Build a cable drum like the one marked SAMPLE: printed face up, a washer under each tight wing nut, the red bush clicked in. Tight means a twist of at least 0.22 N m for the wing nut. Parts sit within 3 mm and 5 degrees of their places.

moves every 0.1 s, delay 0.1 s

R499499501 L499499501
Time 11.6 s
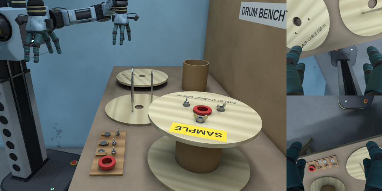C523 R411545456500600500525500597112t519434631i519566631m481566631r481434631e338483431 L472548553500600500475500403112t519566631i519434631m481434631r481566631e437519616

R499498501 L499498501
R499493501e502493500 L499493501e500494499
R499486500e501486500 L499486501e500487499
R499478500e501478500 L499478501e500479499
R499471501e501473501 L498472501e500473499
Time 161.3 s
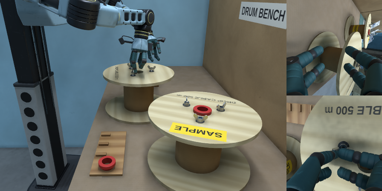C523 R491569485485595473482524595000t501502632i519513605m481512606r481488606e452508439 L516570560525554420506416446038t519527631i519473631m481473631r481527631e446505643

R475500516t500497501
R487500527
R502500529
R516500525t500503499
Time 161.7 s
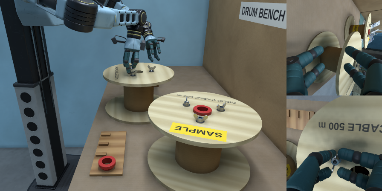C523 R485569491485595473482524595001t501495634i519513605m481512606r481488606e453509441 L516570560525554420506416445038t519527631i519473631m481473631r481527631e446505643

R525500513
R529499498t499505498
R524499483t499505498
R513499472
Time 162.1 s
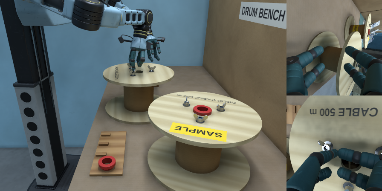C523 R493569493484595473482524595000t502502632i519513605m481512606r481488606e456508447 L516570561525554420506416446038t519527631i519473631m481473631r481527631e446505643

R497500469
R482500473t499498500
R472501485
R468501500t499496501
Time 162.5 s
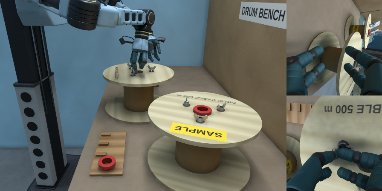C523 R491569485485595473482524595000t501504631i519513605m481512606r481488606e452508439 L516570560525554420506416445038t519527631i519473631m481473631r481527631e446505643

R473500514t499495502
R484500526t499497501
R499500529
R514500526
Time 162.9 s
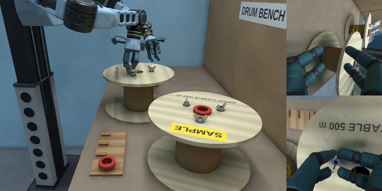C523 R485569490485595473482524595000t501496634i519513605m481512606r481488606e452509441 L516570560525554420505416445038t519527631i519473631m481473631r481527631e446505643

R524500515
R529499501t500504498
R525499486t499504498
R515499473t499502499
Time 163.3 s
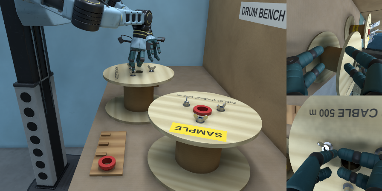C523 R493569493484595473482524595000t501501632i519513605m481512606r481488606e456509447 L516570561525554420506416446038t519527631i519473631m481473631r481527631e446505643

R500500469
R485500471t499498501
R474501482t499496501
R469501497
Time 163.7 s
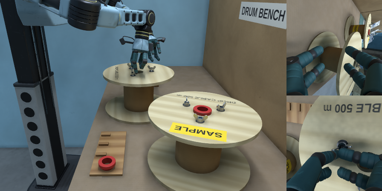C523 R492569485485595473482524595000t501504631i519513605m481512606r481488606e452508439 L516570560525554420506416445038t519527631i519473631m481473631r481527631e446505643

R472500512t499496501
R481500524t499497501
R496500529
R511500527
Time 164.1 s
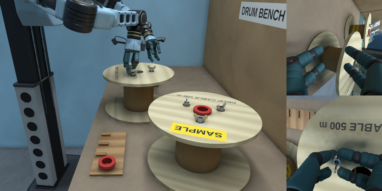C523 R485570490485595473482524595001t501496634i519513605m481512606r481488606e452510441 L516570560525554420506416445038t519527631i519473631m481473631r481527631e446505643

R522500517
R528499504
R527499489t499504498
R519499476t499503498
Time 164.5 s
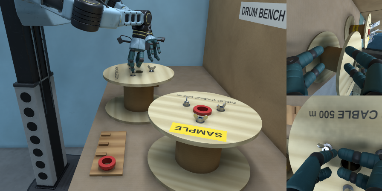C523 R492570493484595473482524595000t501500633i519513605m481512606r481488606e455509447 L516570561525554420506416446038t519527631i519473631m481473631r481527631e446505643

R504500470
R488500470
R476500480
R469500493t499496501
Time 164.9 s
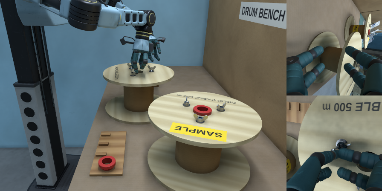C523 R492570485485595473482524595000t501504631i519513605m481512606r481488606e452508440 L516570560525554420506416446038t519527631i519473631m481473631r481527631e446505643

R471500509t499495501
R479501522
R493500529t499499500
R508500529t499500500
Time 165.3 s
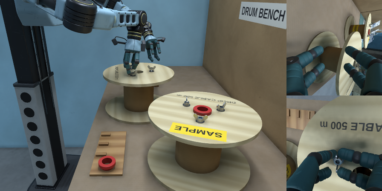C523 R485570489485595473482524595000t501496633i519513605m481512606r481488606e452510440 L516570560525554420506416445038t519527631i519473631m481473631r481527631e446505643

R520500520
R528500507
R527499491t499504498
R521499477t499504498
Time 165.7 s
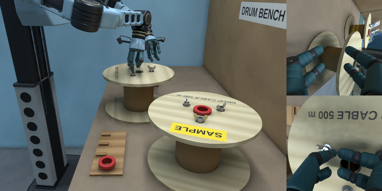C523 R492570494484595473482524595000t501499633i519513605m481512606r481488606e455509447 L516570561525554420506416446038t519527631i519473631m481473631r481527631e446505643

R506500470
R491500469t499500500
R478500478
R470500491t499497501
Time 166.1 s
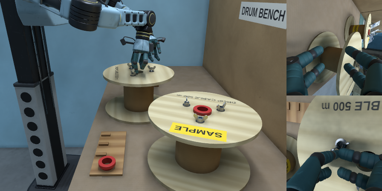C523 R492570485485595473482524595000t501504631i519513605m481512606r481488606e452509440 L516570560525554420506416446038t519527631i519473631m481473631r481527631e446505643

R471500506t499496501
R479500519t499497501
R488497522t499498500
R493493516t499501499
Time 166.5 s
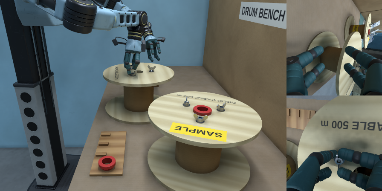C523 R485570488485595473482524595000t501497633i519513605m481512606r481488606e451510440 L516570560525554420506416445038t519527631i519473631m481473631r481527631e446505643

R499485510500499500500e508489506
R507476508500498500500t499504498e512476506
R521475512500495500500t499504498e519468517
R538481520500492500500t499503499e523473532
